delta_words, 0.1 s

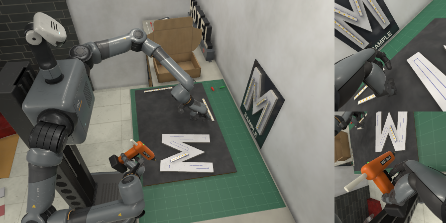R -176 858 534, -58 17 80, 55 81 23, 39, tips 17 19 124, 27 85 125, 6 64 125, -14 67 121. L 166 988 851, 6 100 -2, -100 6 3, 13, tips 18 -26 107, 26 -66 109, 6 -44 74, -13 -41 66. Base. Camera 1057, -1 73 68, 100 1 0

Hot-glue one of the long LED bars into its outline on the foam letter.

R up 1 tipaway 0 close 15t500506499i500495500m500494498r500500500 L right 22 down 3 away 41 ccw 9 close 1t500500500i500500500m500500500r500500500 B500500500
